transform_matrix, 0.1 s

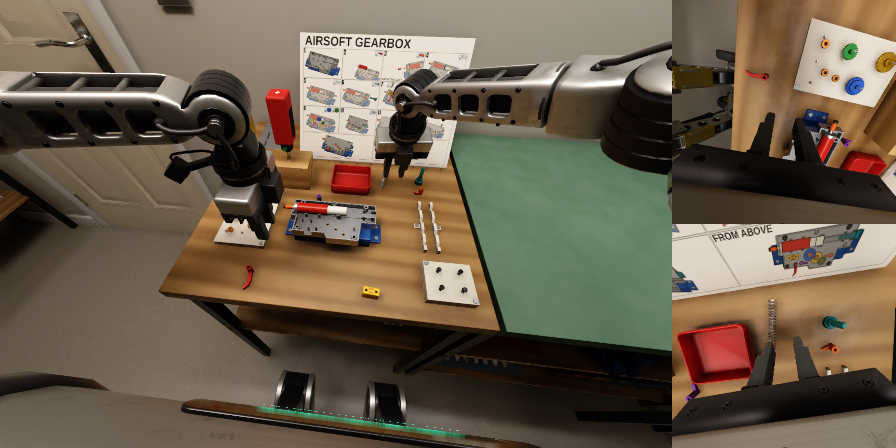R 597 -86 50, 22 -1 -98, 7 -100 3, 26. L 360 160 102, 0 0 -100, 100 -1 0, 26. Base. Head 6 52. Camera 115 8 439, 61 6 -79, 11 -99 0
right matrix: 0.973 0.074 0.217 0.597 0.078 -0.997 -0.013 -0.086 0.216 0.029 -0.976 0.050; gripper: 0.026
left matrix: 0.014 1.000 0.000 0.360 1.000 -0.014 -0.002 0.160 -0.002 0.000 -1.000 0.102; gripper: 0.026
base: 0.000 0.000 0.000
head: 0.105 0.907

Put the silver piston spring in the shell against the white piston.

right matrix: 0.959 -0.145 0.243 0.631 -0.138 -0.989 -0.043 -0.075 0.247 0.007 -0.969 0.041
left matrix: 0.014 1.000 0.000 0.360 1.000 -0.014 -0.003 0.160 -0.003 0.000 -1.000 0.102
